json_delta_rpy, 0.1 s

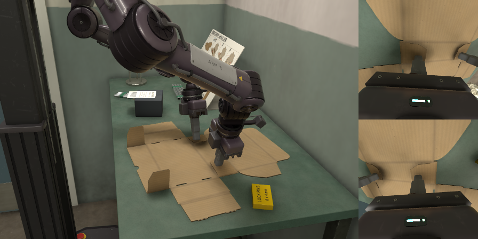R 418 -114 23, -7 29 -95, 22 -93 -30, 0. L 379 41 24, 7 -30 -95, 22 -93 30, 0. Base. Camera 203 -883 532, 12 90 -43, 99 -13 1

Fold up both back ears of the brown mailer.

{"right": {"position": {"x": 0.4, "y": -1.5, "z": 8.6}}, "left": {"position": {"x": -1.1, "y": 2.2, "z": 9.7}}}
